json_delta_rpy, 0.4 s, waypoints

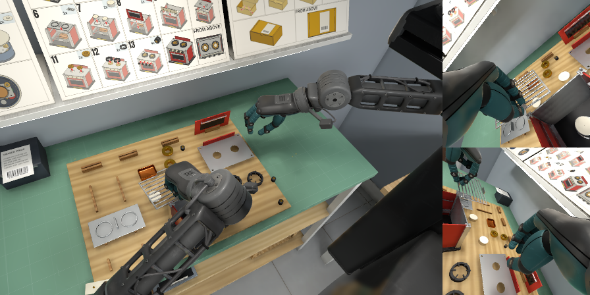R 471 -192 212, 18 20 -96, 62 74 27, 15, tips 15 32 125, 24 62 125, 7 62 125, -10 40 66. L 415 77 188, 14 17 -97, -99 1 -15, 0, tips 15 -39 124, 24 -53 125, 7 -52 126, -10 -42 56. Base. Camera 113 222 798, 48 -39 -79, -55 -83 9

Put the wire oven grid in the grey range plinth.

{"right": {"position": {"x": 0.2, "y": 0.3, "z": 0.1}, "grip": 0.16, "thumb": {"thumb_x": -0.1, "thumb_y": 0.1, "thumb_z": 0.0}, "index": {"index_x": 0.0, "index_y": 0.1, "index_z": 0.0}, "middle": {"middle_x": 0.0, "middle_y": 0.1, "middle_z": 0.0}, "ring": {"ring_x": 0.0, "ring_y": 0.0, "ring_z": 0.1}}, "left": {"position": {"x": -61.8, "y": -59.6, "z": 2.5}, "rotation": {"roll": 4.0, "pitch": -1.6, "yaw": 2.1}, "thumb": {"thumb_x": 0.9, "thumb_y": -11.0, "thumb_z": -4.4}, "index": {"index_x": -1.6, "index_y": 5.7, "index_z": -1.8}, "middle": {"middle_x": -1.3, "middle_y": 7.5, "middle_z": -2.8}, "ring": {"ring_x": 0.1, "ring_y": 0.8, "ring_z": 0.6}}, "base": {"forward": 0.0, "left": 0.1, "turn_left": 0.0}}
